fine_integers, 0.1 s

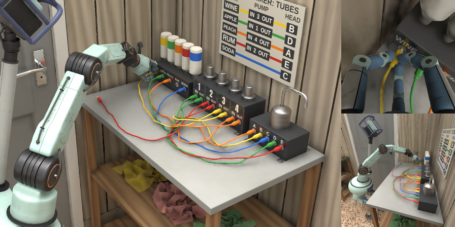R 690 401 54, 74 26 -62, 24 -96 -13, 10, tips 0 -16 146, 7 4 143, -13 9 146. Base. Camera -453 -1343 975, 51 71 -48, 82 -58 1
69032,40071,5357,-26365,-2373,-12437,1041,0,-1550,14551,688,389,14251,-1316,947,14587,0,0,0

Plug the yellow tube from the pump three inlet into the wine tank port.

68038,40088,5537,-26922,-3819,-12651,1020,0,-1521,14523,756,436,14255,-1307,808,14535,-11,1,2
